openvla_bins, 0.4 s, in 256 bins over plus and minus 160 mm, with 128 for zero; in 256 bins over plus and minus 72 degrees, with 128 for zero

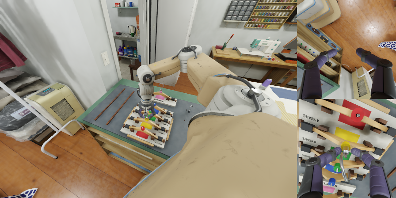R -12 118 652, 0 73 68, -100 -5 6, 20, tips 0 -19 146, 0 18 146. L -434 329 265, 0 73 68, -91 29 -31, 41, tips 0 29 146, 0 -29 146. Base. Head -48 43. Camera 650, 0 -73 -68

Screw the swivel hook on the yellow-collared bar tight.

128 128 127 128 130 130 26 128 131 128 128 125 128 128 128 128 128 128 128 83 128 128 128 128 128 128 128 128 128 128 128
